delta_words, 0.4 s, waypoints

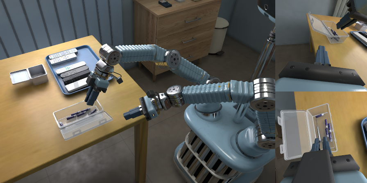R -207 704 704, -44 83 -36, -50 10 86, 15. L -45 739 650, -92 34 -18, -19 1 98, 0. Camera 1540, 0 68 74, 100 0 0

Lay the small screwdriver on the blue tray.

R left 18 down 58 near 35 ccw 1 tipleft 1 L left 1
